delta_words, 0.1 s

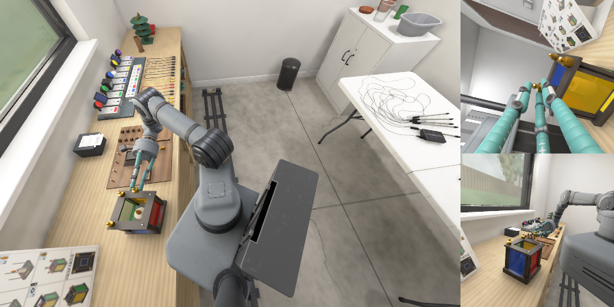R -374 629 238, 0 3 -100, -87 49 2, 24. Base. Camera 838, 0 85 53, 100 0 0

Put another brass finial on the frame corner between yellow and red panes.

R down 3 near 3 tipnear 2 tipright 1 close 24 B500500500
